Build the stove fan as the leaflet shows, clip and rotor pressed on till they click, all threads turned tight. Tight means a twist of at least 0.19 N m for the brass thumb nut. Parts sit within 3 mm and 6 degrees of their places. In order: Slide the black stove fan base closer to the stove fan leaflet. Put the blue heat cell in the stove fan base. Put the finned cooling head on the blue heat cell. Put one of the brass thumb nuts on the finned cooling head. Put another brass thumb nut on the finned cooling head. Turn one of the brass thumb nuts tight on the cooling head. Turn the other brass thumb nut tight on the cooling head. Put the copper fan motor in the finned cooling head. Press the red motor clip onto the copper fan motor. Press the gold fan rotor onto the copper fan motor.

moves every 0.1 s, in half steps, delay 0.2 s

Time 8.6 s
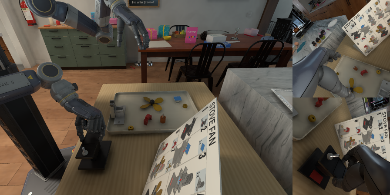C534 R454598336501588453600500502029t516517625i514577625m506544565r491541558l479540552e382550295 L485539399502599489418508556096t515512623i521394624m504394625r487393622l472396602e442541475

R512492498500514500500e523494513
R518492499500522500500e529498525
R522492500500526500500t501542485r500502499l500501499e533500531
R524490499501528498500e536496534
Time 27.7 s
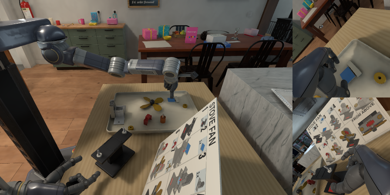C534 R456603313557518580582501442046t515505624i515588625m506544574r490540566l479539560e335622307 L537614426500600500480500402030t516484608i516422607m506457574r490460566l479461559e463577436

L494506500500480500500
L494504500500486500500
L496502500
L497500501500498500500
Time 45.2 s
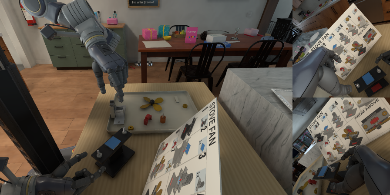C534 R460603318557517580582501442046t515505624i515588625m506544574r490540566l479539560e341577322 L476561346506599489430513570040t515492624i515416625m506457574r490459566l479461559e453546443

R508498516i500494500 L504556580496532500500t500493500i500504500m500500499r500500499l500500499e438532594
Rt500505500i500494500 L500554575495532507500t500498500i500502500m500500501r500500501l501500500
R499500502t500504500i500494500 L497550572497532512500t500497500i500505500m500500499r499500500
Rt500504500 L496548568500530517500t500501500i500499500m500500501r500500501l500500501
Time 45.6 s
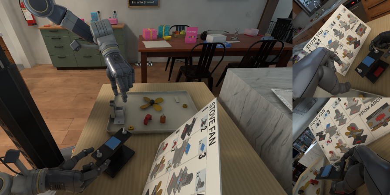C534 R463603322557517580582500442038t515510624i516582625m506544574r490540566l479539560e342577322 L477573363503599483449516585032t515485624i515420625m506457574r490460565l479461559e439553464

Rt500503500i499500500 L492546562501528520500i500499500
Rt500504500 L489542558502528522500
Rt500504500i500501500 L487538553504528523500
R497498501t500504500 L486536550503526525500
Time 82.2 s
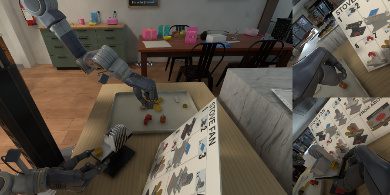C534 R463603322557517580581501442029t513518624i514578625m506545563r490543556l478541551e342577322 L501586363524597493405525521000t515460624i517449625m507457570r490459562l479461556e426570436

L430492450510494523500
L446518457507494520500
L469534470505496513500
L493538486e502498494
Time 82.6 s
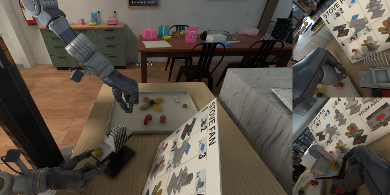C534 R463603322557517580581501442029t513518624i514578625m506545563r490543556l478541551e342577322 L482582349505600500401505516000t515460625i517449626m507457568r490459561l479460555e433565421

L502526496
hold
hold
L516502513497506497500
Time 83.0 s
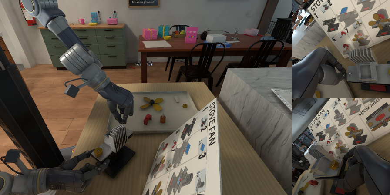C534 R463603322557517580581501442029t513518624i514578625m506545563r490543556l478541551e342577322 L480588346501600502401501515000t515460625i517449626m507457568r490459561l479460555e433565420

L538504528497512492500t501496498i501504499
L558506543496516488500
L572506551495520485500t500497498i500503499
L578510558496522483500t500502499i500497500m500500501r500500501l500500501
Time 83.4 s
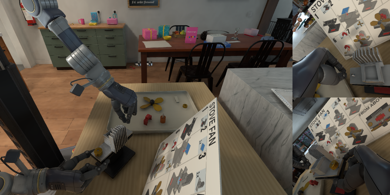C534 R463603322557517580581501442029t513518624i514578625m506545563r490543556l478541551e342577322 L486589350505600501402505521000t515460624i517449626m507457568r490459561l479460555e432567427

Rt501534490 L581510561498524484500t499512500i498485501m500500504r500500502l500501503
L579512565502526486500t500518500i498478500m500500505l500502503e497500549
L581512567503524486500t500516500i498481499m500500504r500500502l501501503e505494545
L578514568506524485500i499489499r500500502l500500502e511488541
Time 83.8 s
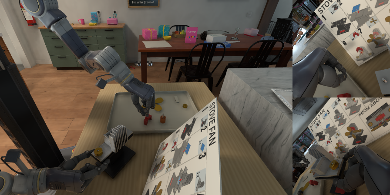C534 R463603322557517580581501442029t513518624i514578625m506545563r490543556l478541551e342577322 L502591361515599497408515535000t515464624i517446626m507457570r490459562l479460556e429569435

L574516569510526487500t500503500r500500502
L570518572515526489500l500500501
L567518575521524491500r500501501
L560518574525522493500r500501501
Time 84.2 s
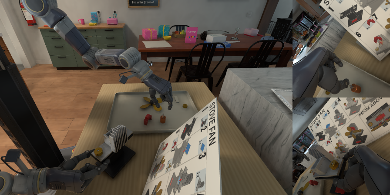C534 R463603322557517580581501442029t513518624i514578625m506545563r490543556l478541551e342577322 L521595376524597498418521553022t515479624i515427626m507457574r490459564l478461559e431566445

L555520572528522494500i500501500
L549526570529520497500t500499500
L546530566529518497500
L544538552523514496500
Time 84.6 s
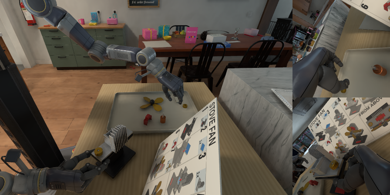C534 R463603322557517580581501442029t513518624i514578625m506545563r490543556l478541551e342577322 L535600393530595511430513570022t515479624i515427626m507457574r490460566l479461560e439559451

L543542537516510498500
L536538523509504499500
L524530510
L509518504
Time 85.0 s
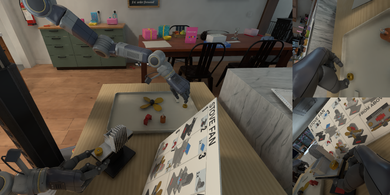C534 R463603322557518580581501442029t513518624i514578625m506545563r490543556l478541551e342577322 L546609406533591524438501579021t515478624i515428626m507457574r490460566l479461560e446553450

hold
hold
hold
hold
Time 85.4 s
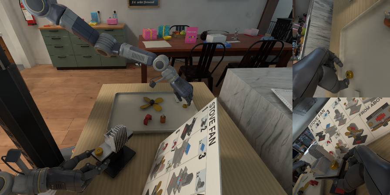C534 R463603322557517580581501442029t513518624i514578625m506545563r490543556l478541551e342577322 L550613408533591526438500579021t515478624i515428626m507457574r490460566l479461560e448551446

hold
L501508503
L504518506501500498500
L504520506
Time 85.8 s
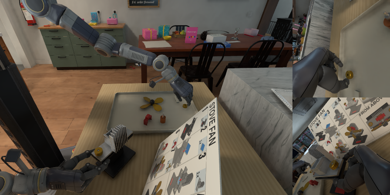C534 R463603322557517580581501442029t513518624i514578625m506545563r490543556l478541551e342577322 L550613408533591526438500579021t515478624i515428626m507457574r490460566l479461560e448551446

L504520506t500497501i500505500
L502516505t500496500
L500512504t500496500i500506500
L499504502t500495500i500506500
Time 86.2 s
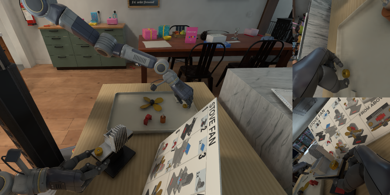C534 R463603322557517580581501442029t513518624i514578625m506545563r490543556l478541551e342577322 L552619410533591526438500579017t515476625i515431626m507457574r490460566l479461560e450550442

Lt500496500i500506500
Lt500496500i500506500
Lt500499500i500502500
Lt501493498i501508497m500500499r500500499l500500499
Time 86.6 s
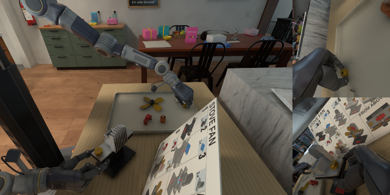C534 R463603322557517580581501442029t513518624i514578625m506545563r490543556l478541551e342577322 L552620410534591526438500579011t515473625i515436626m507457574r490460566l479461560e450549442

Lt501486496i502514495m500500497r500500497l501500497
Lt501484495i502514495
Lt501487497i501510497m500500497r500500497l501499497
L496492498t502488497i502510497m500500497r500500497l501499497
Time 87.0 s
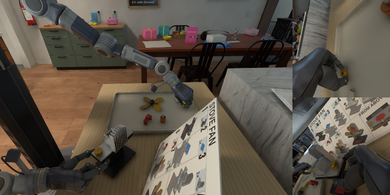C534 R463603322557517580581501442029t513518624i514578625m506545563r490543556l478541551e342577322 L552620410534591526438500579009t514471624i515439625m507457571r490460563l479461557e450549442

L496486498m500500497
L498478499m500500497r500500497l500500498
L496472500
L496464500m500500497r500499497l500500498e505494519
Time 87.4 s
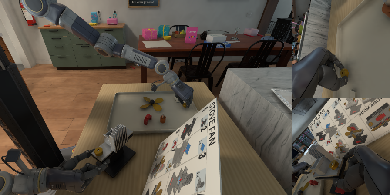C534 R463603322557517580581501442029t513518624i514578625m506545563r490543556l478541551e342577322 L552618410534591526438500579009t515471624i516438625m507457568r490460560l479460555e450549442

L496464500
L498464499m500500497l500499498
L496472498m500499498r499499499
L496482500
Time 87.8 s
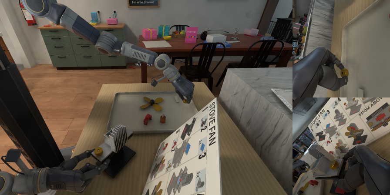C534 R463603322557517580581501442029t513518624i514578625m506545563r490543556l478541551e342577322 L552611410534591526438500579009t515471624i516438625m507456565r491459557l479460552e450549447

hold
Lm500499499r500499499l500499499
hold
hold
hold
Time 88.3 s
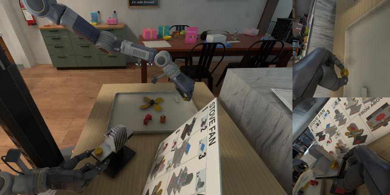C534 R463603322557517580581501442029t513518624i514578625m506545563r490543556l478541551e342577322 L552609410534591526438500579010t515471624i516438625m507455563r490458556l478459551e450548448

L497496497
hold
L496496498
hold
Lt503488497i501510497r500499500
hold
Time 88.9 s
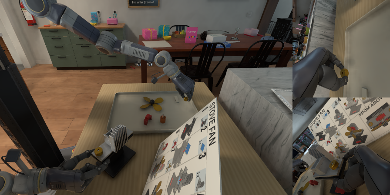C534 R463603322557517580581501442029t513518624i514578625m506545563r490543556l478541551e342577322 L552609410534591526438500579010t515471624i516438625m507455563r490458556l478458551e450548448

L490494492496500498500
L480486479491498496500
L467478465483496495500
L455470451474494494500
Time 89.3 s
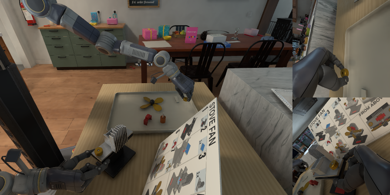C534 R463603322557517580581501442029t513518624i514578625m506545563r490543556l478541551e342577322 L550607407535591523438504578010t516472624i516438625m507455563r490457556l478458551e448550449

L446464441471490492500
L437462431471488491500
L430462428475486492500t502486496i502512496
L427464429480484496500t502484495i502513495
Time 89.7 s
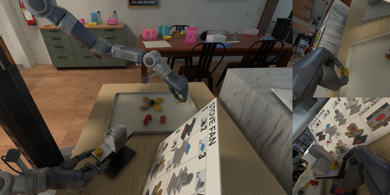C534 R463603322557517580581501442029t513518624i514578625m506545563r490543556l478541551e342577322 L539600394539592506434523571010t516472624i516438625m507455563r490457556l478458551e437561451

L425464429486480498500t502483495i502515495
L423466430493478501500
L421468433498476504500
L421470435504474506500e497506460
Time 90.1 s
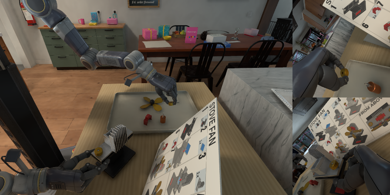C534 R463603322557517580581501442029t513518624i514578625m506545563r490543556l478541551e342577322 L525594380540592501426532559009t516471624i515438625m507455563r490457556l478458551e427569445

L418470436508474507500e515494457
Rt502534490 L418472436511472509500
L419474439515472510500
L420476442518472514500
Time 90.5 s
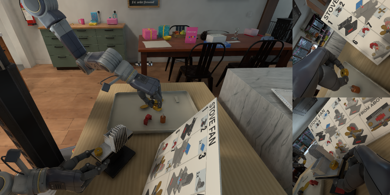C534 R463603322557517580581501442029t513518624i514578625m506545563r490543556l478541551e342577322 L507587366534593512414526544009t516471624i515438625m507455563r490457556l478458551e425571436

L423478445519472516500
L426482448519472516500
L435498452518476514500
L450520458517480511500
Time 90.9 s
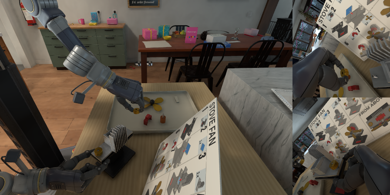C534 R463603322557517580581501442029t514518624i514578625m506545563r490543556l478541551e342577322 L489583353520593530404512527009t516471624i515438625m507455563r490457556l478458551e432565419

L469536470511488509500
L489540485504494506500
L502532496
hold
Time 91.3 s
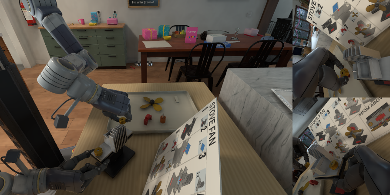C534 R463603322557517580581501442029t514518624i514578625m506545563r490543556l478541551e342577322 L480588345509591541401503515009t516471624i515438625m507455563r490457556l478458551e433558404

hold
hold
hold
hold
hold
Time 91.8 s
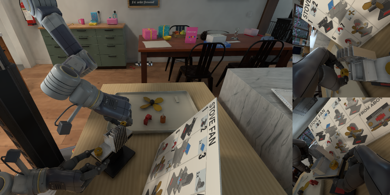C534 R463603322557517580581501442029t514518624i514578625m506545563r490543556l478541551e342577322 L480591345508591541401502515009t516471624i515438625m507455563r490457556l478458551e432559404

L501500503
L500500504
hold
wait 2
L500500500t501483495
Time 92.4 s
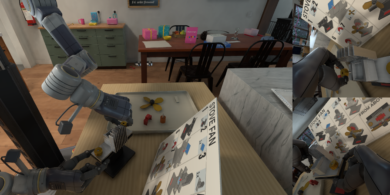C534 R463603322557517580581501442029t514518624i514578625m506545563r490543556l478541551e342577322 L481591346508591541401502515009t516471624i515438625m507455563r490457556l478458551e432559404

L502504496504502502500
L500506496
L499508497
L497510501
L497510501
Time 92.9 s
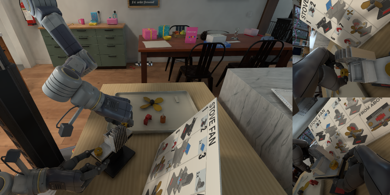C534 R463603322557517580581501442029t514518624i514578625m506545563r490543556l478541551e342577322 L481592345508590543401501515009t515471624i515438625m507455563r490457556l478458551e433558403

L499512502
L499510502
L499508502t502490497i502509497
Lt500498500i500502500
